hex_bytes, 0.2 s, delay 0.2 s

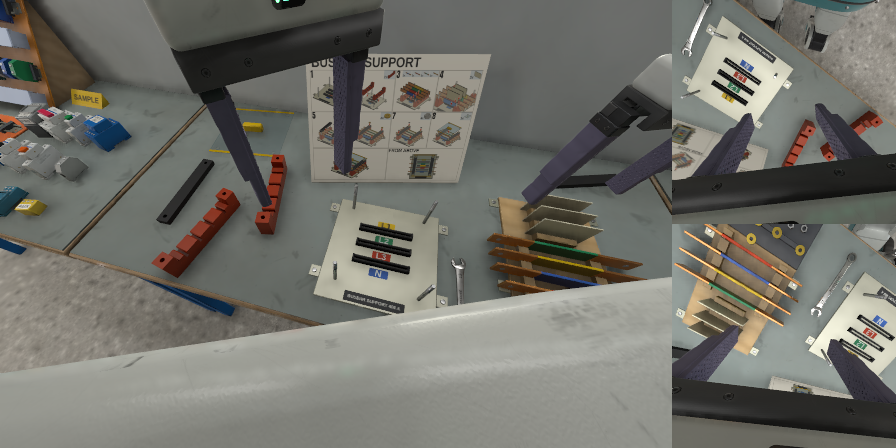R 353 260 224, 0 100 0, -99 0 -14, 128. L -36 192 184, 0 100 0, -87 0 -49, 88. Base. Camera 473, 0 85 53, 100 0 0

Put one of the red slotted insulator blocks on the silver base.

8008008008008008000005F78A89AC8008043AC97F800800800
